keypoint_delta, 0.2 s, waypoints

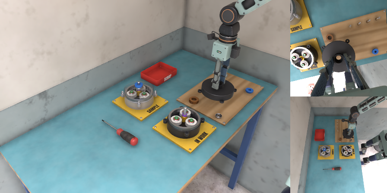R 296 579 866, 0 100 0, 69 0 72, 39. Base. Camera 1583, -1 60 80, 100 1 0

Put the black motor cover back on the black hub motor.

R459482466527501528473501471
